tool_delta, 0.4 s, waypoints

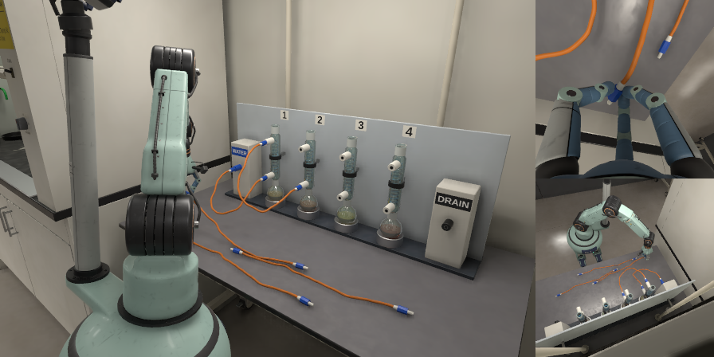R -307 496 1169, -6 99 9, -81 1 -59, 7, tips 0 -24 145, 5 1 146, -4 1 146. Base. Camera 629, 0 35 94, 100 1 0

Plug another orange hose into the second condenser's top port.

R570469435503501539539t500533480i459478452m541478452 B500500500
